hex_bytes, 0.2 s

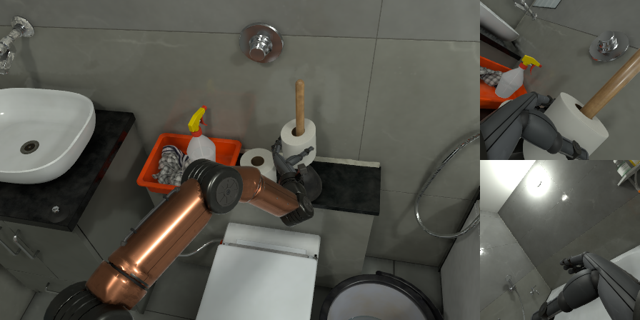R 104 608 -134, 45 -5 89, 88 -15 -45, 81, tips 13 -10 103, 18 89 104, 3 90 105, -11 90 102. L 59 868 816, 56 -1 83, 82 -5 -56, 81, tips 14 8 104, 17 -86 105, 3 -87 105, -11 -87 103. Camera 1089, -8 74 66, 99 11 0

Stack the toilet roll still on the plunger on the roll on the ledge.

8008008008008008000008008008008008008008008008008008008009D78157FC8008008002CB800800800800800800800800800800800800
